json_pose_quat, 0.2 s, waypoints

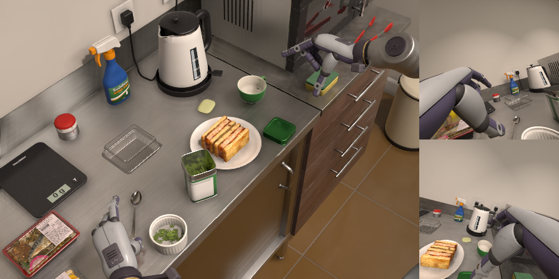R 571 -209 241, 46 30 -84, 89 -22 40, 71, tips 17 -13 135, 28 114 138, 6 36 98, -11 31 88. L 628 348 141, 58 -55 -60, -71 3 -70, 55, tips 16 1 137, 27 -104 138, 5 -36 98, -11 -30 88. Camera 71 630 1045, 48 -48 -74, -73 -68 -3
{"right": {"position": [0.571, -0.209, 0.241], "rotation": [0.036, 0.728, 0.624, 0.282], "gripper": 0.071, "thumb": [0.017, -0.013, 0.135], "index": [0.028, 0.114, 0.138], "middle": [0.006, 0.036, 0.098], "ring": [-0.011, 0.031, 0.088]}, "left": {"position": [0.628, 0.348, 0.141], "rotation": [0.071, -0.541, 0.714, -0.439], "gripper": 0.055, "thumb": [0.016, 0.001, 0.137], "index": [0.027, -0.104, 0.138], "middle": [0.005, -0.036, 0.098], "ring": [-0.011, -0.030, 0.088]}}

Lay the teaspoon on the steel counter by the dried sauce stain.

{"done": true}
